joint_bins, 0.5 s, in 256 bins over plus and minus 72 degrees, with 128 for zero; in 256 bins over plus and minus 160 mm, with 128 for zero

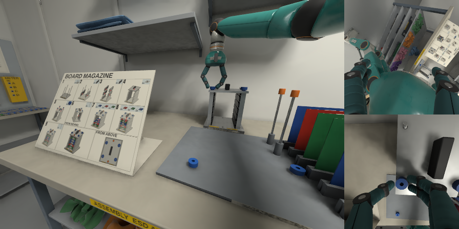R joints 64 90 -40 63 90 -103 143, 431 -617 213, 1 -1 -100, -89 -46 0, 26, tips 0 -24 145, 12 19 146, -12 21 147. L joints -53 30 52 131 -61 87 -59, 94 362 85, 40 -71 -58, 61 -27 75, 126, tips 0 75 145, 12 -74 147, -12 -74 147. Torso joints 480. Base. Head -46 16. Camera 173 -67 231, 67 -69 -28, -72 -70 0

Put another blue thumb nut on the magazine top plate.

131 131 130 132 129 121 131 67 128 129 128 128 128 128 128 128 128 128 128 128 128 128 128 128 255 128 128 128 128 128 128 128 128 128 128 128 128 128 128 128
